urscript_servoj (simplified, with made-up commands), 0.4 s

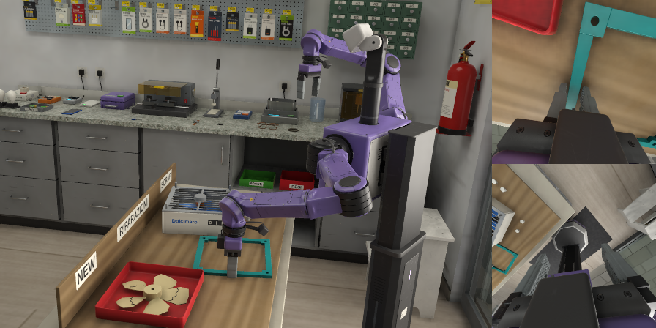R joints 154 34 65 94 96 128 -171, 407 -119 450, 0 0 -100, 0 -100 0, 94. L joints 91 144 72 125 -75 -91 50, 160 577 26, 0 0 -100, 65 -76 -1, 26. Torso joints 722. Base. Camera -708 1564 787, 62 -73 -31, -75 -66 5
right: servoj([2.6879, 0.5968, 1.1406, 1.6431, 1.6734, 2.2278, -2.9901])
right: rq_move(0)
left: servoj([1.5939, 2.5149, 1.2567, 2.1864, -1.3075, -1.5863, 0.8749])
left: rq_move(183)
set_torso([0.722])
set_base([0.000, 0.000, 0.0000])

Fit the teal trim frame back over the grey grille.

right: servoj([2.6884, 0.5983, 1.1403, 1.6438, 1.6732, 2.2283, -2.9907])
left: servoj([1.5732, 2.5248, 1.3052, 2.2024, -1.2629, -1.6160, 0.8840])
left: rq_move(254)
set_base([0.000, 0.000, 0.0002])
